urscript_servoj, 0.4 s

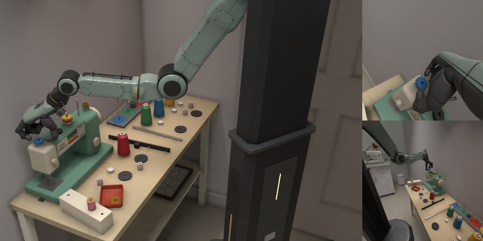R joints -61 26 70 0 -56 0, 396 615 241, 3 5 -100, 48 88 5, 29, tips 22 23 129, 22 90 130, 8 53 90, -14 49 80. Torso joints 841. Base. Camera -918 764 1102, 74 -41 -54, -48 -88 0
servoj([-1.0687, 0.4554, 1.2142, 0.0000, -0.9692, -0.0027])
rq_move(192)
set_thumb([0.022, 0.023, 0.129])
set_index([0.022, 0.090, 0.130])
set_middle([0.008, 0.053, 0.090])
set_ring([-0.014, 0.049, 0.080])
set_torso([0.841])
set_base([0.000, 0.000, 0.0000])

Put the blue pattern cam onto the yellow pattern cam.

servoj([-1.0690, 0.4566, 1.1906, -0.0004, -0.9458, -0.0021])
rq_move(191)
set_thumb([0.022, 0.025, 0.129])
set_middle([0.008, 0.053, 0.089])
set_ring([-0.014, 0.049, 0.079])
set_base([0.000, 0.000, -0.0004])
